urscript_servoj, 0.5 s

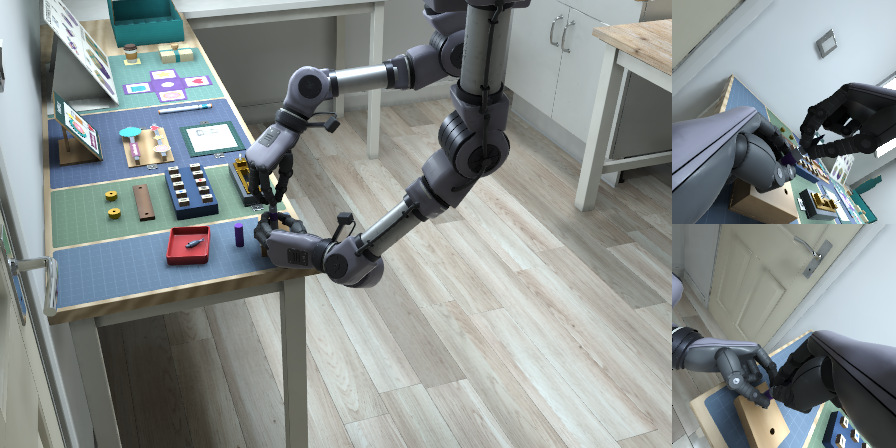R joints -28 -5 112 -161 54 140, 297 -79 121, -1 1 -100, 87 49 0, 2, tips 15 39 124, 21 53 125, 5 58 126, -12 43 55, -28 40 51. L joints -11 -9 56 119 -55 -58, 299 -79 75, 14 -99 0, -99 -14 0, 9, tips 15 -35 124, 21 -59 125, 5 -59 125, -12 -43 55, -28 -40 51. Torso joints 707. Base. Camera 444 1184 854, -18 -83 -53, -98 21 1
servoj([-0.4852, -0.0803, 1.9597, -2.8106, 0.9486, 2.4484]) # right
rq_move(249) # right
set_thumb([0.015, 0.039, 0.124]) # right
set_index([0.021, 0.053, 0.125]) # right
set_middle([0.005, 0.058, 0.126]) # right
set_ring([-0.012, 0.043, 0.055]) # right
set_little([-0.028, 0.040, 0.051]) # right
servoj([-0.1911, -0.1615, 0.9859, 2.0795, -0.9622, -1.0076]) # left
rq_move(231) # left
set_thumb([0.015, -0.035, 0.124]) # left
set_index([0.021, -0.059, 0.125]) # left
set_middle([0.005, -0.059, 0.125]) # left
set_ring([-0.012, -0.043, 0.055]) # left
set_little([-0.028, -0.040, 0.051]) # left
set_torso([0.707])
set_base([0.000, 0.000, 0.0000])

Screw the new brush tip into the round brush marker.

servoj([-0.4778, -0.0712, 1.9539, -2.7868, 0.9612, 2.4161]) # right
rq_move(241) # right
set_thumb([0.013, 0.037, 0.124]) # right
set_index([0.021, 0.054, 0.125]) # right
set_middle([0.005, 0.059, 0.126]) # right
set_ring([-0.012, 0.042, 0.056]) # right
set_little([-0.027, 0.040, 0.051]) # right
servoj([-0.1912, -0.1604, 0.9844, 2.0830, -0.9635, -1.0108]) # left
rq_move(255) # left
set_thumb([0.017, -0.060, 0.114]) # left
set_index([0.020, -0.043, 0.119]) # left
set_middle([0.005, -0.048, 0.119]) # left
set_ring([-0.012, -0.043, 0.056]) # left
set_little([-0.027, -0.040, 0.050]) # left
